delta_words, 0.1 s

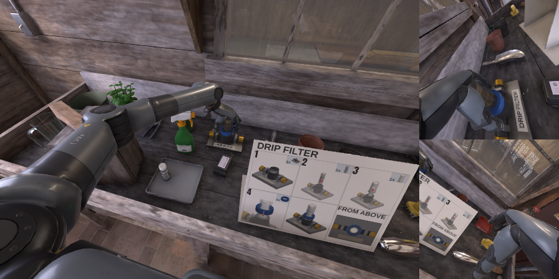R 553 267 85, 0 100 0, 28 0 96, 96, tips 17 -13 122, 29 106 123, 6 107 125, -18 107 121. L 79 541 575, 1 100 0, -98 0 -18, 73, tips 17 -2 124, 28 -91 125, 6 -91 125, -17 -91 121. Base. Head 16 47. Camera 629, 0 73 68, 100 0 0

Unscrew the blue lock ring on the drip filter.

R right 0 L right 1 down 1 near 1 cw 5 close 1t500500500i500500500m500500500r500500500 B500500500
